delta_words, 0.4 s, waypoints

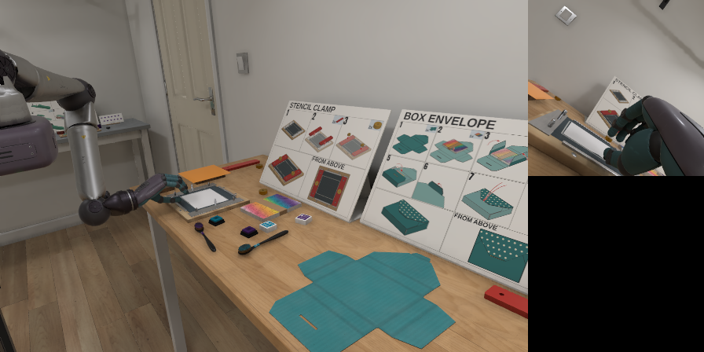R -282 372 996, 66 57 48, 47 -82 34, 16, tips 15 31 125, 21 62 126, 4 62 125, -13 62 122, -27 64 109. Base. Camera 419, -2 32 95, 100 8 0

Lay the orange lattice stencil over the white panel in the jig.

R left 10 up 40 tipaway 2 cw 4 tipleft 6 close 1t500500500i500500500m500501500r500500500l500500500 B501500500
